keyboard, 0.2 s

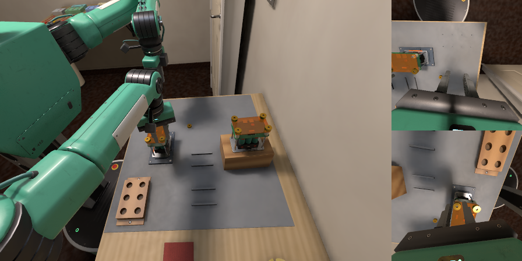R -145 471 391, 0 100 0, -95 0 -32, 28. L -167 413 622, 0 100 0, 15 0 99, 33. Base. Camera 592, -5 75 66, 100 7 0

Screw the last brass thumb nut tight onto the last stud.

R> a2 r22 s10 z6 L> d19 s16 q17
